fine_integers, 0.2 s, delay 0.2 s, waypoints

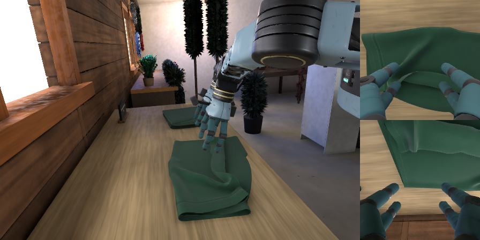R 540 -232 120, 46 10 -88, -22 98 0, 70, tips 18 -43 131, 19 43 131, -19 43 131, -19 -43 131. L 488 -19 127, 29 9 -95, 26 -97 -1, 70, tips 19 43 131, 19 -43 131, -19 -43 131, -19 43 131. Base. Camera 427 625 412, 21 -93 -31, -98 -20 -6
53952,-23215,11953,-2945,26355,736,6961,1836,-4267,13120,1857,4314,13117,-1857,4277,13126,-1857,-4312,13119,48830,-1950,12688,-30262,-3935,-4712,7010,1857,4315,13134,1857,-4315,13125,-1857,-4297,13138,-1857,4310,13130,0,0,0

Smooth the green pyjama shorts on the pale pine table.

54163,-22538,8146,-3315,29612,257,7009,1837,-4187,13119,1857,4349,13116,-1857,4160,13120,-1857,-4346,13117,51831,-4355,8574,-30943,-3637,-2498,7056,1857,4235,13134,1857,-4349,13124,-1857,-4233,13137,-1857,4346,13129,-78,55,-10
